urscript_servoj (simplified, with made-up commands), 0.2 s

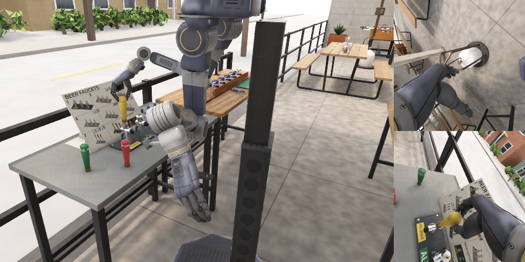R joints 25 33 -44 89 31 -75 -11, 545 -91 244, 1 0 -100, 82 58 1, 22, tips 12 28 124, 24 68 125, 6 62 123, -10 43 56, -22 42 51. L joints -4 2 94 114 -32 -99 -28, -29 462 213, -58 -43 -69, 5 -87 49, 96, tips 15 12 123, 21 -106 124, 4 -106 125, -13 -107 122, -28 -104 102. Torso joints 811. Base. Camera -181 1053 682, 27 -87 -42, -95 -30 3
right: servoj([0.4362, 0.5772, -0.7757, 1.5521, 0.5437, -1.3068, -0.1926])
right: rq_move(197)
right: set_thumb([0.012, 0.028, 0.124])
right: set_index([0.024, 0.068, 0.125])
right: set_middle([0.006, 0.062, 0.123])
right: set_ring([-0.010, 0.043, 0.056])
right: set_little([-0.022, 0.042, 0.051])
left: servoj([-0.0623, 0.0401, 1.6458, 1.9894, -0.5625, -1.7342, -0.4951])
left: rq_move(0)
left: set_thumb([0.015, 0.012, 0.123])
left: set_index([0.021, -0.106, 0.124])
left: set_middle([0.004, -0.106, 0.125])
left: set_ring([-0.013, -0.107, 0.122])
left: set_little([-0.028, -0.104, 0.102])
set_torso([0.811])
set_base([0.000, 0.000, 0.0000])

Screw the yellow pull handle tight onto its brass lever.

right: servoj([0.4338, 0.5799, -0.7762, 1.5512, 0.5453, -1.3101, -0.1893])
right: rq_move(238)
right: set_thumb([0.025, 0.047, 0.118])
right: set_index([0.021, 0.054, 0.122])
right: set_middle([0.006, 0.058, 0.122])
left: servoj([-0.0584, 0.0335, 1.6372, 1.9878, -0.5572, -1.7372, -0.4887])
set_base([0.000, 0.000, -0.0006])
